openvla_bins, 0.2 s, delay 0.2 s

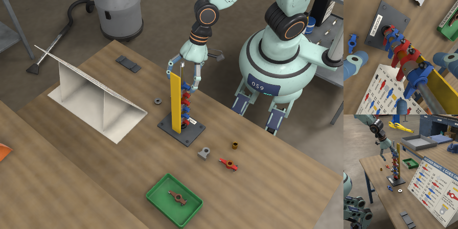R 52 -124 1228, -22 78 58, -62 35 -71, 102, tips 0 -60 147, 50 31 147, -49 31 147. Base. Camera 1171, -2 -59 -80

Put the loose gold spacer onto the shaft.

131 120 118 128 129 127 177 128 131 128 125 126 128 131 126 128 128 128 128
